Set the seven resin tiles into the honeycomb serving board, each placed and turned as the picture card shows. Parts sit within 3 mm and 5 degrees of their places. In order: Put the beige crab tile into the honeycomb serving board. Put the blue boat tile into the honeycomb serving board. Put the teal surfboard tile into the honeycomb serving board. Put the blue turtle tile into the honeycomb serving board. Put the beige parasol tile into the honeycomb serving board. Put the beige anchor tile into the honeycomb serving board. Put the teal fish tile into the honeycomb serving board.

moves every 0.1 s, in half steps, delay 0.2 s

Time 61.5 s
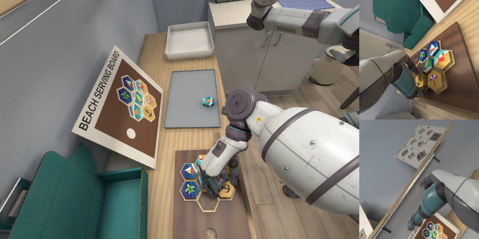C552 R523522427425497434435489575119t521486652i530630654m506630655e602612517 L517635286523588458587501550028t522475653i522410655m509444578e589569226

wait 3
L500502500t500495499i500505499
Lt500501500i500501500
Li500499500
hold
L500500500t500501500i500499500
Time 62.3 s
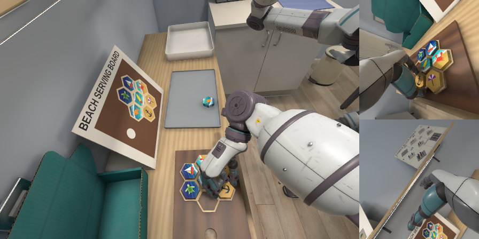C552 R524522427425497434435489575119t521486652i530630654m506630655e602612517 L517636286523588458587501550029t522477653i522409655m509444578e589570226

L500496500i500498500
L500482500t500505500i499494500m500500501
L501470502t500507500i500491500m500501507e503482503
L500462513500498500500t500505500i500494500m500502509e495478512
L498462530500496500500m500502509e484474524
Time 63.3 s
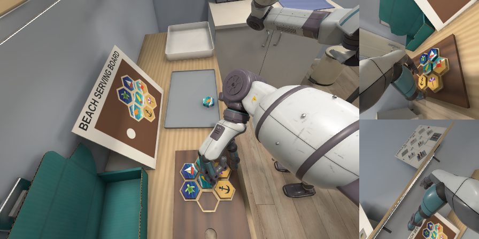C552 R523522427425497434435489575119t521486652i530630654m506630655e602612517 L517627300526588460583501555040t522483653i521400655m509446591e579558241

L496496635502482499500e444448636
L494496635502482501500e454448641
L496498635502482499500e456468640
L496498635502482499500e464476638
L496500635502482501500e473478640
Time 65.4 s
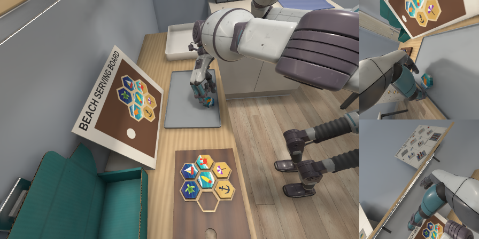C552 R523522427425497434435489575119t521486652i530630654m506630655e602612517 L515633382538589475555500583039t522483653i521401655m508446593e557550320

L498528499t500498500i500502500
L500522500t500495500i500505500
L500514500t500491500i501508500
Lt499490500i500505500
Lt499496500i500506500
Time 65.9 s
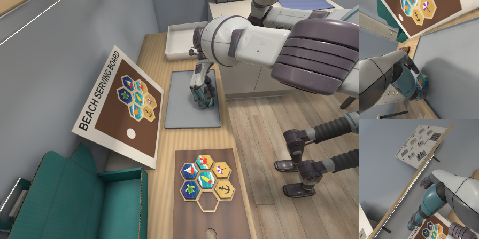C552 R523522427425497434435489575119t521486652i530630654m506630655e602612517 L514639382537589474556500583037t522482653i521403655m508446593e556553320

Lt500502500i500502500
Lt501500499i501506499m500500499
Lt501494499i501508499m500500496
Lt501490499i501509499
Lm500500496
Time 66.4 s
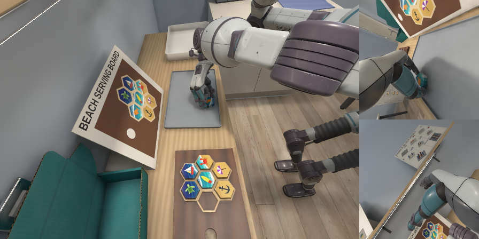C552 R523522427425497434435489575119t521486652i530630654m506630655e602612517 L514640382537589474556500583030t521477653i522409655m509446593e556554320

L500494500t500489499i501509499m500500496
L500480500i501510498m500500496e506484500
L501462496500504500500m500500496e513468494
L500444487500512500500m500500496
L499442469499524502500
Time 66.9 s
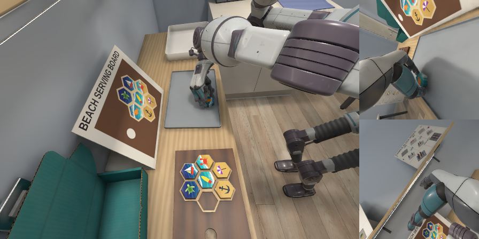C552 R523522427425497434435489575119t521486652i530630654m506630655e602612517 L514638382537589474556500583027t522475653i522410655m509445586e556553320

L497454447499538502500t501490498m500500496
L497470426497552503500
L496480409497564503500e532452384
L497486401497570505500m500499498e541456365
L499490398500572506500e547468350
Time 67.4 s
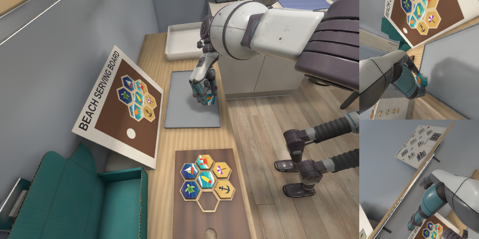C552 R524522427425497434435489575119t521486652i530630654m506630655e602612517 L513627372528589464576502565027t521476653i522410655m509445580e561542308

L499494398500572506500e554484338
L498496396500572506500e566498328
L499498398502570506500e577516323
L497498401502566506500e585530324
L497498405502562506500e595536334
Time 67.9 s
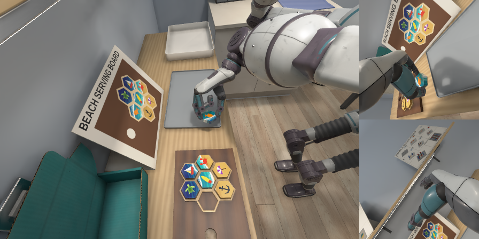C552 R524522427425497434435489575119t521486652i530630654m506630655e602612517 L511624346497589454599507508028t522476653i522410655m509444578e573535270

L497500407503560503500e606542343
L498500409503560503500e614554351
L496500409505558503500e618566363
L494500410505558503500
L493502414505554503500e603586398
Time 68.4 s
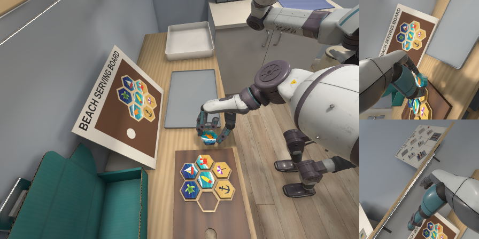C552 R524522427425497434435489575119t521486652i530630654m506630655e602612517 L510624323470588464588511454028t522476653i522410655m509444578e597544230

L494502423504548501500e586590418
L492500431504542501500e569584438
L491500436504538501500e557574454
L492500438504536501500e546566465
L492502438504536499500e536564473
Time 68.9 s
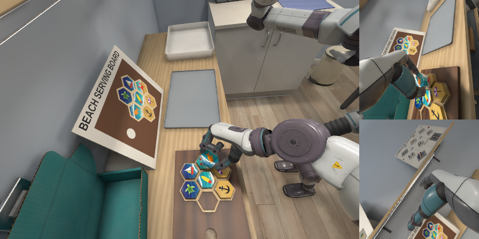C552 R524522427425497434435489575119t521486652i530630654m506630655e602612517 L509624303455588485556514418028t522476653i522410655m509444578e624568204

L492502438504538499500e525560480
L492504438506538498500e520556484
L490506432506540498500e508548491
L488510426504544499500e498542494
L489514436504542499500
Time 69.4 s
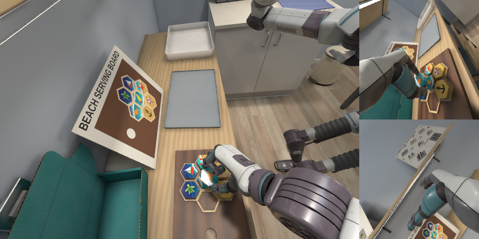C552 R523522427425497434435489575119t521486652i530630654m506630655e602612517 L507624288452588503526517405028t522476653i522410655m509444578e631582199

L493514454504530499500
L495516476503516497500
L497508489501508498500
L499504496
L499502498
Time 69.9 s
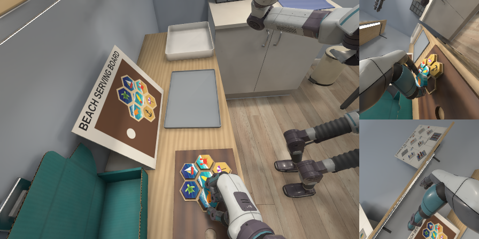C552 R523522427425497434435489575119t521486652i530630654m506630655e603612517 L506627277454587517501520402028t522476653i522410655m509444578e630587199

L500502500499500498500
hold
hold
hold
L500498500
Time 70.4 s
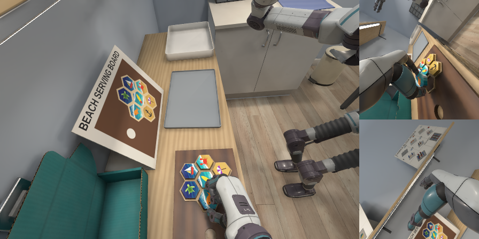C552 R523522427425497434435489575119t521486652i530630654m506630655e603612517 L506628277456588518499520402028t522476653i522410655m509444578e629587199

hold
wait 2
L498512501
L498522501501500502500
L498526501
L500520500
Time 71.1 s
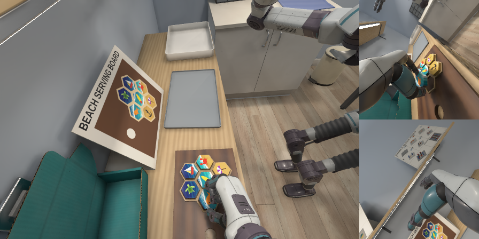C552 R523522427425497434435489575119t521486652i530630654m506630655e603612517 L506628277456588518499520402028t522476653i522410655m509444578e629587199

L500514500
L500510500
L500508500
L500508500
L500508500
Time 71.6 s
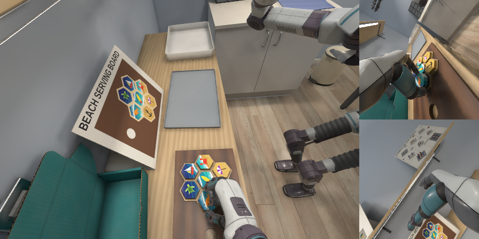C552 R523522427425497434435489575119t521486652i530630654m506630655e603612517 L505633277455587518499520402028t522476653i522410655m509444578e629589199

L500506500
L500504500
L500502500
hold
hold
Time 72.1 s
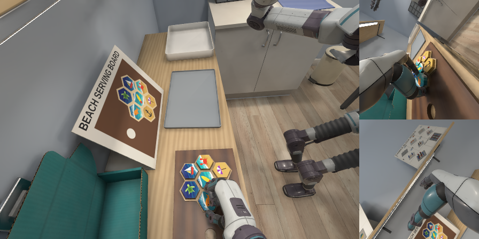C552 R523522427425497434435489575119t521486652i530630654m506630655e603612517 L505635277455587518499520402028t522476653i522410655m509444578e629589199

L500502500t500495499i501505499
Lt501500500i500501500
Lt500501500i500499500
hold
L500498500t500501500i500499500
L500494500t500501500i500499500
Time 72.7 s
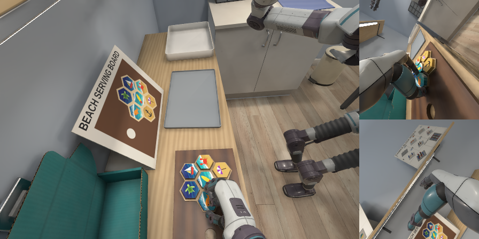C552 R523522427425497434435489575119t521486652i530630654m506630655e603612517 L505635277455587518499520402030t522477653i522409655m509444578e629589199

L500482500t500505500i500494500m500500501
Re498500501 L502462499t500507500i500492500m500501507e502486499
L510410493498500501500t500505500m500502509e508474500
L522362483494500500500t499500500i499500500m500502509e514468498
L544360466487500500500t500501500i500499500m500500507e527474494
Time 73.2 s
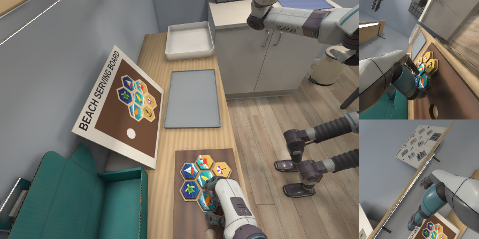C552 R523523427425497434435489575119t521486652i530630654m506630655e602612517 L506630277455587518499520402038t522482653i522402655m509445582e630587199

L564398450481500499500t500505500i500495500m500499505e542492487
Re497504497 L573436438479500500500t500507500i500493500m500499504e552508486
L569456438479500500500
L553476453485500498500
L532484474489500497500i500499500
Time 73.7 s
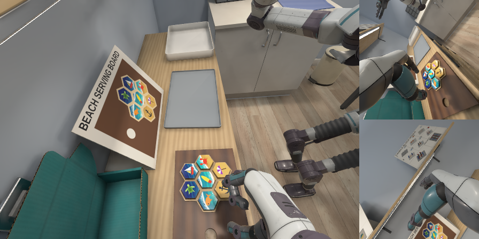C552 R524522427425497434435489575119t521486652i530630654m506630655e602613517 L519603265454589507499507400046t521488653i521396655m509446592e641585196

L515494487
L507496494
hold
hold
hold
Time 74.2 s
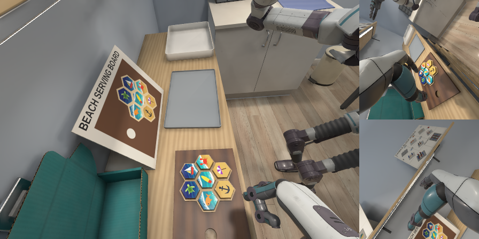C552 R523522427425497434435489575119t521486652i530630654m506630655e602612517 L525600260455589501499501400049t521489653i521395655m509446593e643586195

hold
hold
hold
hold
hold
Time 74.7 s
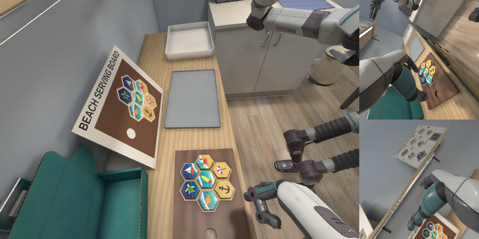C552 R523522427425497434435489575119t521486652i530630654m506630655e602612517 L525600260455589501499501400049t521489653i521395655m509446593e643586195

hold
hold
hold
hold
hold
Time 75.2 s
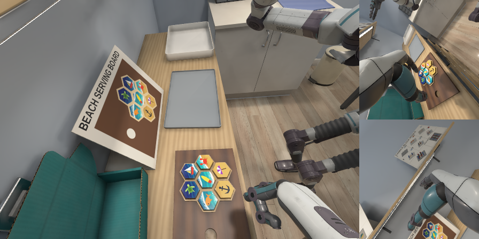C552 R523522427425497434435489575119t521486652i530630654m506630655e602612517 L525600260455589501499501400049t521489653i521395655m509446593e643586195

done
